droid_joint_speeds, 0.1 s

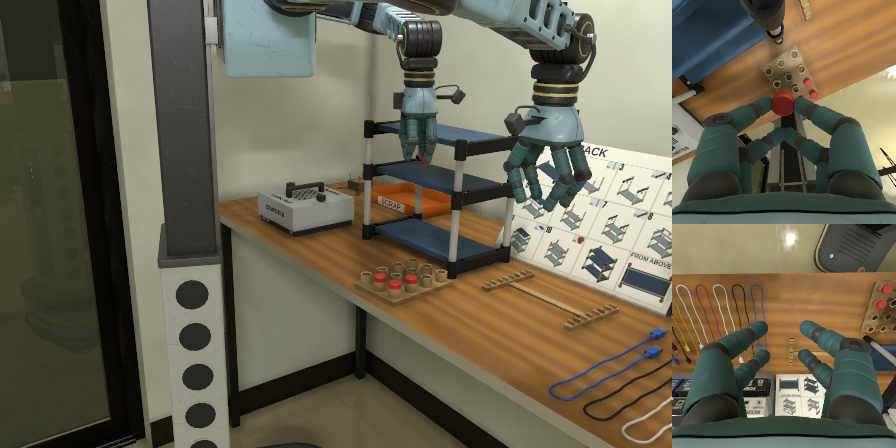R joints 89 81 -104 114 83 -76 -77, 403 -361 1060, 0 0 -100, -37 93 0, 32, tips 19 -24 131, 19 24 131, -19 24 131, -19 -24 131. L joints 82 19 -100 113 -103 81 -1, 340 -7 1052, 1 -1 -100, -12 -99 1, 18, tips 19 16 130, 19 -18 131, -19 -5 126, -19 5 126. Torso joints 879. Base. Camera -92 -1131 1297, 22 92 -31, 97 -23 1

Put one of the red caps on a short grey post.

[0.00, 0.00, 0.00, 0.00, 0.00, 0.00, 0.00, 0.71, 0.000, 0.000, 0.000, 0.000, 0.000, 0.000, 0.000, 0.000, 0.000, 0.000, 0.000, 0.000, 0.23, -0.05, 0.25, -0.46, 0.34, 0.29, -0.26, 0.97, 0.000, 0.000, 0.000, 0.000, 0.000, 0.000, 0.000, 0.000, 0.000, 0.000, 0.000, 0.000, 0.000, 0.000, 0.000, 0.00]
